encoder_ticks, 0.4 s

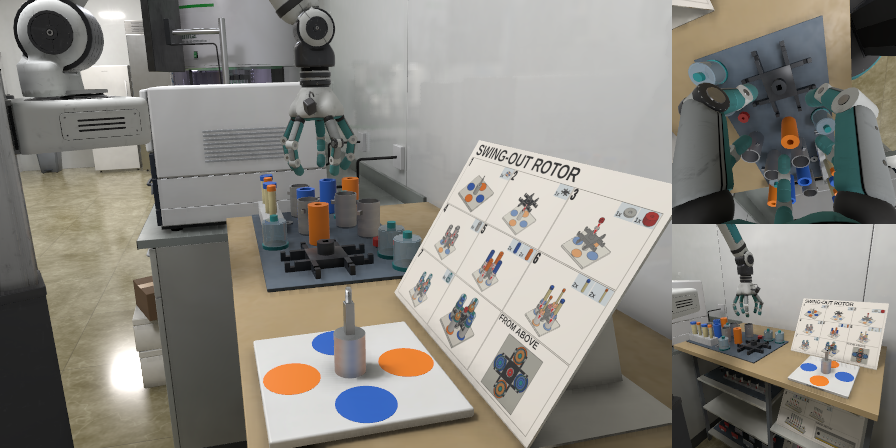R joints 22 22 122 0 36 -110, 465 -165 209, 0 0 -100, 4 100 0, 93, tips 0 -60 147, 50 -16 147, 30 42 147, -30 42 147, -50 -16 147. Torso joints 839. Base. Camera -87 -1059 376, 53 80 -27, 83 -56 -3
2302,2303,3438,2051,2453,793,93,0,-60,147,50,-16,147,30,42,147,-30,42,147,-50,-16,147,839,0,0,2048

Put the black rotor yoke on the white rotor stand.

2317,2409,3424,2054,2357,785,60,0,-45,147,33,-10,147,19,26,147,-19,26,147,-33,-10,147,839,0,0,2048
